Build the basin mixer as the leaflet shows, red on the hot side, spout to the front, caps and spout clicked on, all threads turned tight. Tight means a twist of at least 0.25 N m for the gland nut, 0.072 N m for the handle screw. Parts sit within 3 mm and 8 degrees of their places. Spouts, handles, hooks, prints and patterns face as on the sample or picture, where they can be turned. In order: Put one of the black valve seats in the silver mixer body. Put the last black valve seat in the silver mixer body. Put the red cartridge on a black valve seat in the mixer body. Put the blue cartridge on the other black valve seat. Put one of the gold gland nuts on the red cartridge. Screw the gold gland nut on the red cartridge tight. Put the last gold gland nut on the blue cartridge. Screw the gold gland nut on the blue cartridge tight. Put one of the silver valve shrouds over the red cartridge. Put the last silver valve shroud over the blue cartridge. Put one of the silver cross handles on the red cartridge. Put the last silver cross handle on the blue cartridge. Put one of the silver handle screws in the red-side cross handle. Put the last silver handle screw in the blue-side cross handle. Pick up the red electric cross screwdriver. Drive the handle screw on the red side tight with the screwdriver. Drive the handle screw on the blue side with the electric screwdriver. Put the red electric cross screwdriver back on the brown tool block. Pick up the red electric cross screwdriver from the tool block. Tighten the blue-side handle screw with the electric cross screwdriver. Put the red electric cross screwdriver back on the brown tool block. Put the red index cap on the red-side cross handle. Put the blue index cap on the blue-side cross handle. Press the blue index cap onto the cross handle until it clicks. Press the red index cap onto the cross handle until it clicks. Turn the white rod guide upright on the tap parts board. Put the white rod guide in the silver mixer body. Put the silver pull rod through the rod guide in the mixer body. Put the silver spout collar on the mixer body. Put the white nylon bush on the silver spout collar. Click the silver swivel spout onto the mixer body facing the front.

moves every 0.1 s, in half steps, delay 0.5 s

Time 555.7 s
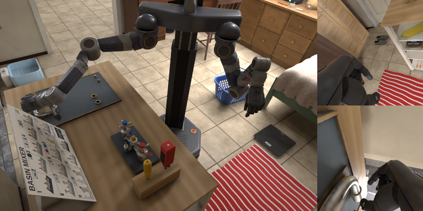C543 R343699451456560567417500444020t515522625i515571626m506543574r490540566l478539560e419640500 L616685435500600500517500599018t515476625i515431625m506456574r490460566l478461559e629700497

hold
R500516502
R500532502e507514484
R500534502498500500500e505518487
R500526502e504518491
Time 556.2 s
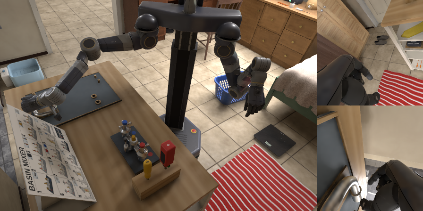C543 R343699451456560566417500444020t515522625i515571626m506543574r490540566l478539560e419640499 L616685435500600500517500599018t515476625i515431625m506456574r490460566l478461559e629700497

R503514503
R502502502
hold
Rt500506500i500496500
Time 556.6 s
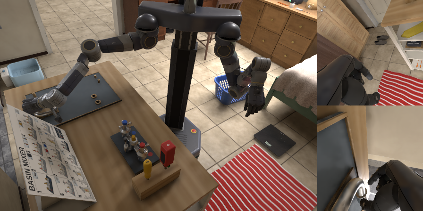C543 R343705451456560566417500444020t515522625i515571626m506543574r490540566l478539560e420643498 L616685435500600500517500599018t515476625i515431625m506456574r490460566l478461559e628700497

Ri500495500
Rt500506500i500495500
Rt500505500i500494500
Rt500505500i500494500
Rt500499500i500494500
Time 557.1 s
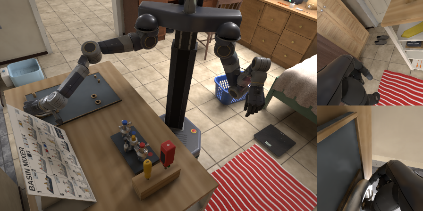C543 R343707451456561566417500444020t515522625i515571626m506543574r490540566l478539560e420644497 L616685435500600500517500599018t515476625i515431625m506456574r490460566l478461559e629700497

Rt500502499i500497499
Rt501513496i502488496m500500499r500500499l501500499
Rt503525491i504479491m500500497r500500497l501500497
Rt503531487i505473487
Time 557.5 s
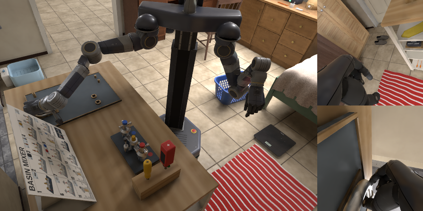C543 R343707451456561566417500444010t515529625i516564626m506543574r490540566l478539560e420644497 L616685435500600500517500599018t515476625i515431625m506456574r490460566l478461559e629700497

Rt503530488m500500497r500500497l501500497
Rm500500497r500500497l501500498
Rm500500497l501500498
Rm500500497r500500497l500500498
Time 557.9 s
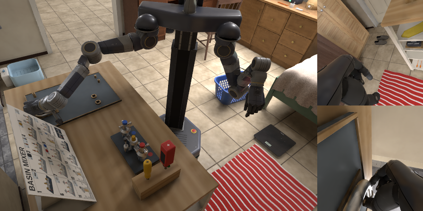C543 R343707451456561566417500444008t515530624i516562625m506543574r490540566l478539559e420644497 L616685435500600500517500599018t515476625i515431625m506456574r490460566l478461559e629700497

hold
Rm500500497r500501497l500500498
hold
R502492502m500500497r500501498l500501498
R502480502
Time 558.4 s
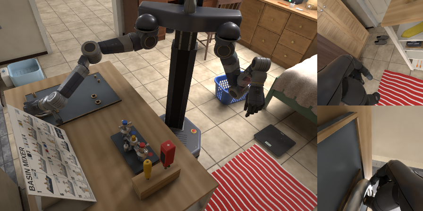C543 R343707451456561566417500444006t515531624i516561625m506544568r490540560l479539554e420644497 L616685435500600500517500599018t515476625i515431625m506456574r490460566l478461559e629700497

R508464500498500498500
R520450496493500495500m500501498r499501499l500501499
R539446489488502490500
R565450479480502486500e489460525
R584456471478502482500r500502499l500501500e490464527
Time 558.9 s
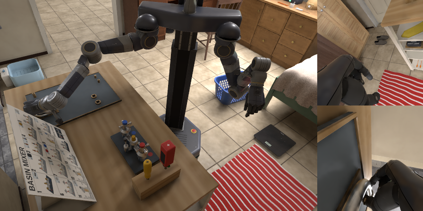C543 R343705451456561566417500444006t515531624i516561625m506544564r490541557l479540552e420643498 L616685435500600500517500599018t515476625i515431625m506456574r490460566l478461559e629700497

R593462469475502481500e495470522
R597468466473502479500e496478519
R597470466473500479500e496486519 Le500500498
R597468468472500478500e496494519
